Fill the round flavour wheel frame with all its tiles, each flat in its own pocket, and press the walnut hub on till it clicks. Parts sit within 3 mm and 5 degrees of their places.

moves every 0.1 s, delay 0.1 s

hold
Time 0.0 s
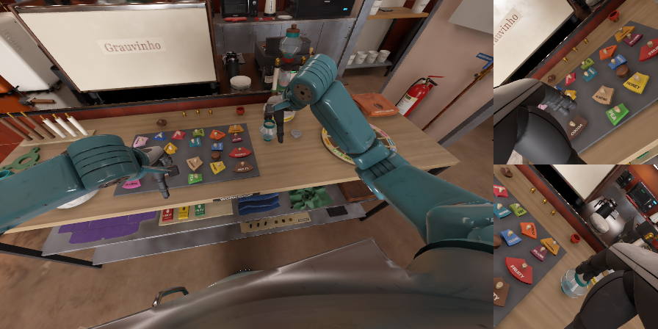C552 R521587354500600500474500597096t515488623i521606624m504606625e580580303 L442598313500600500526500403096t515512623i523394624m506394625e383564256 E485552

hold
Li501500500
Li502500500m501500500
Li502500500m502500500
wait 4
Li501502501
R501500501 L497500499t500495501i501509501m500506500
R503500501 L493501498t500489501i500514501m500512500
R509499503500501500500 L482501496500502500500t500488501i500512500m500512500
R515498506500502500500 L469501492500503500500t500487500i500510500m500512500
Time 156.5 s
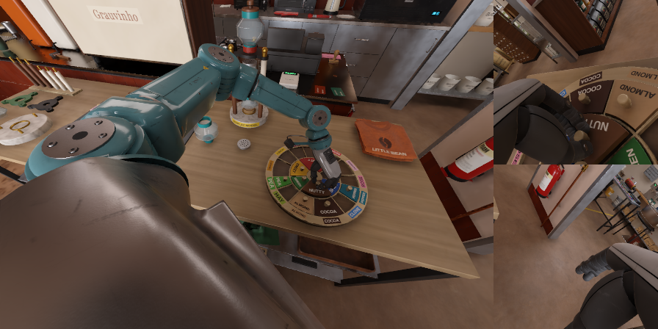C552 R622580179500600500595500532096t515488623i521606624m504606625e569583130 L559619321500600500439500579008t515465624i523442625m506443625e481543348 E552552

L500505500
L500505500
L500505500
L500503500
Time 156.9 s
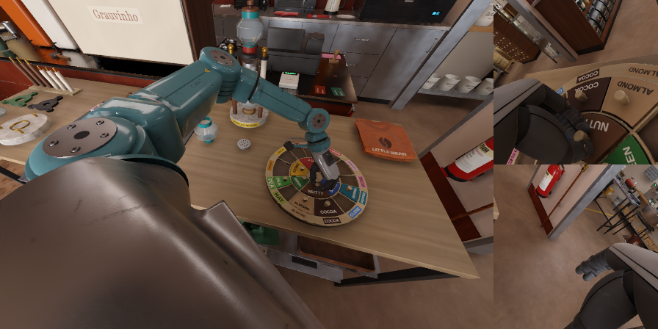C552 R622580179500600500595500532096t515488623i521606624m504606625e569583130 L559621321500600500439500579008t515465624i523443625m506443625e482544348 E552552

hold
hold
Lt500497499i500502499m500501500
Lt500499500i500501500m500501500
Lt500501500i500499500m500499500
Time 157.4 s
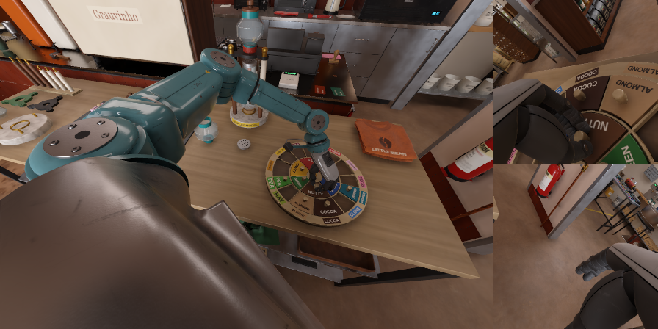C552 R622580179500600500595500532096t515488623i521606624m504606625e569583130 L559622321500600500439500579008t515465624i524443625m506443625e482545348 E552552

Lt500502500i500498500m500498500
Lt500502500i500497500m500497500
Lt500503500i500497500m500497500
Lt500507500i500490500m500493500
Lm500493500
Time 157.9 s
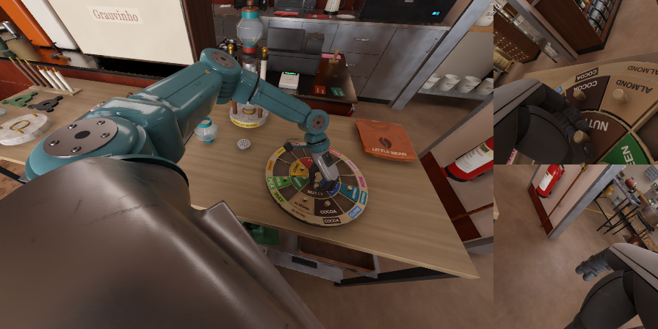C552 R622580179500600500595500532096t515488623i521606624m504606625e569583130 L559622321500600500439500579015t515469624i524439625m506439625e482545348 E552552

Li500495500
hold
Lt501500500
L500499500
L500497500
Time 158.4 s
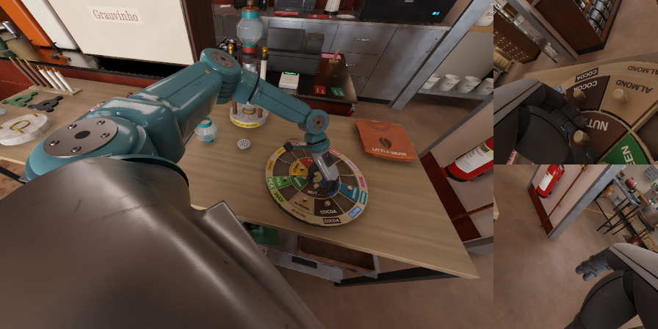C552 R622580179500600500595500532096t515488623i521606624m504606625e569583130 L559622321500600500439500579027t515474624i524432625m506433625e482545348 E552552

L500494500
L499489500
L496483500e496487502
L487479502500499500500
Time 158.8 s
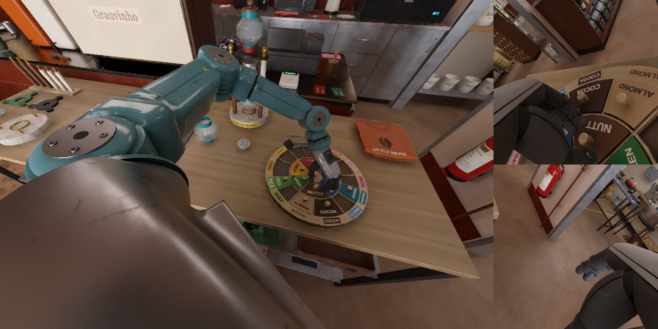C552 R622580179500600500595500532096t515488623i521606624m504606625e569583130 L558618321500600500439500579026t515474624i524432625m506433625e481543348 E552552

L475478504
L459482506500498500500
L443489509500496501500
L433494511500495501500
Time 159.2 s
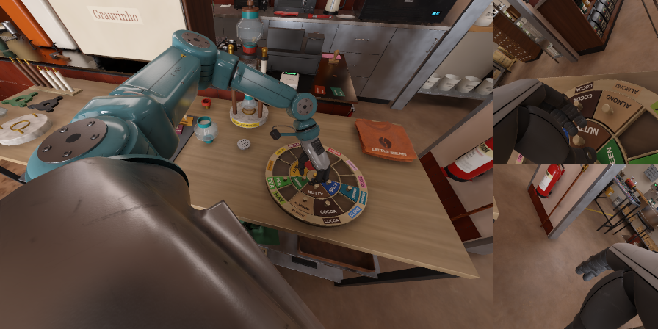C552 R622580179500600500595500532096t515488623i521606624m504606625e569583130 L545610323501600501437500577026t515474624i524432625m506433625e469537350 E552552

L428498512499494500500
L426500513499493500500
L426500514500492501500
L426500515500491501500
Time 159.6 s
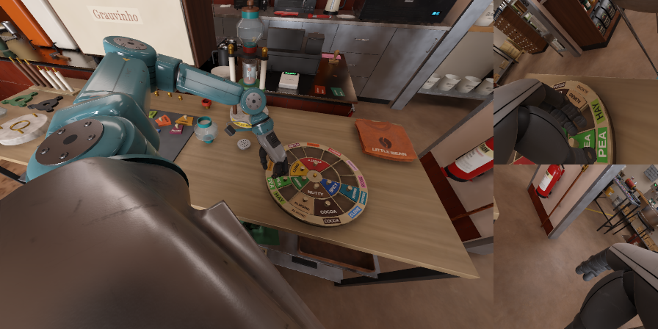C552 R622580179500600500595500532096t515488623i521606624m504606625e569583130 L515609328501600500429501571026t515474624i524432625m506433625e436538347 E552552

L426501516500489501500e428514449
L426501516500488501500e437518443
L427501517500488501500e447518439
L426500519500487501500
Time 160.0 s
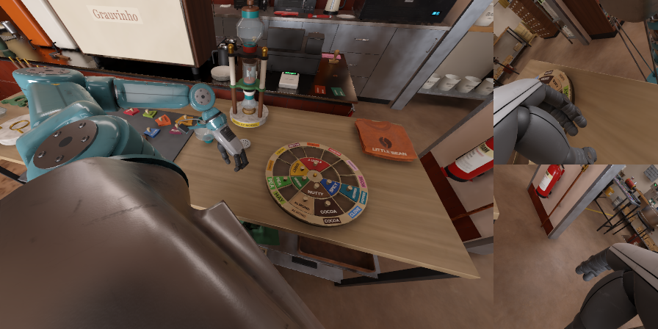C552 R622580179500600500595500532096t515488623i521606624m504606625e569583130 L483609335501600500419501558026t515474624i524432625m506433625e405544326 E552552

L425500519500485501500
L425501520500484501500
L426501521499483501500e484503457
L426500522499482501500
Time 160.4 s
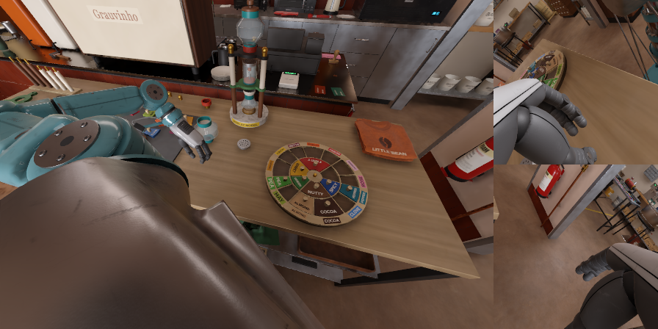C552 R622580179500600500595500532096t515488623i521606624m504606625e569583130 L452609342501600500408501539026t515474624i524432625m506433625e391547302 E552552

L426500522500481501500
L426500522500480501500
L427500523500479501500
L428500525500478501500
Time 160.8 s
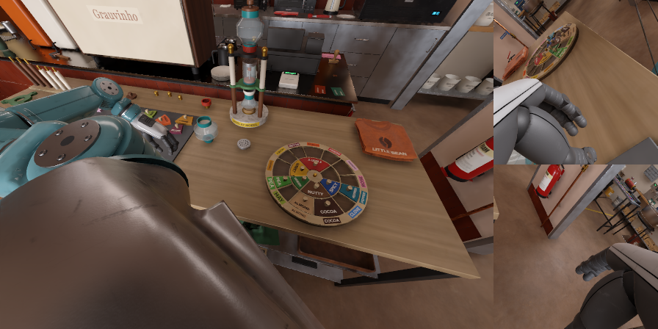C552 R622580179500600500595500532096t515488623i521606624m504606625e569583130 L422609351501600500401501511026t515474624i524432625m506433625e387548290 E552552

L428500526500477501500
L432502524501477502500
L440506522501479502500
L453510518500483501500
